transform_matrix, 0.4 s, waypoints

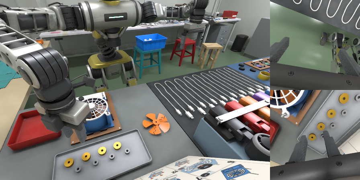R 522 -303 904, -1 0 -100, 74 68 -1, 36. L 266 381 973, 0 0 -100, 0 -100 0, 110. Base. Camera 789 -259 1223, -70 38 -60, 47 88 0
right matrix: -0.676 0.737 -0.013 0.522 0.737 0.676 0.001 -0.303 0.010 -0.009 -1.000 0.904; gripper: 0.036
left matrix: 1.000 0.001 0.002 0.266 0.001 -1.000 0.000 0.381 0.002 0.000 -1.000 0.973; gripper: 0.110
base: 0.000 0.000 0.000

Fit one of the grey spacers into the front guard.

right matrix: -0.964 0.264 -0.005 0.566 0.264 0.964 0.003 -0.326 0.006 0.002 -1.000 0.846
left matrix: 1.000 0.001 0.001 0.265 0.001 -1.000 0.000 0.381 0.001 0.000 -1.000 0.971
base: -0.001 0.000 0.000
